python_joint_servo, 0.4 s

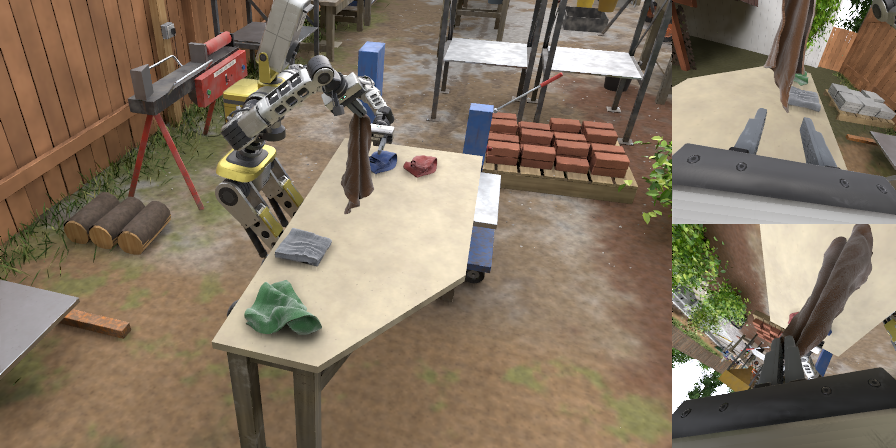R joints 131 66 -91 84 -52 88 -87, 453 -300 1196, 39 59 -71, -76 -24 -61, 4. L joints 71 42 -82 104 142 -30 -70, 432 -41 950, 2 -98 -21, -100 -2 0, 45. Torso joints 324. Base. Camera 831 -1738 1803, -25 79 -56, 95 30 1
right.servo_j([2.279, 1.160, -1.594, 1.459, -0.913, 1.538, -1.520])
right.gripper.move(0.004)
left.servo_j([1.237, 0.729, -1.423, 1.817, 2.476, -0.516, -1.217])
left.gripper.move(0.045)
torso.move(0.324)
base.move(0.000, 0.000, 0.000)

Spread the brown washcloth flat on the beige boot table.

right.servo_j([2.279, 1.160, -1.594, 1.459, -0.913, 1.538, -1.519])
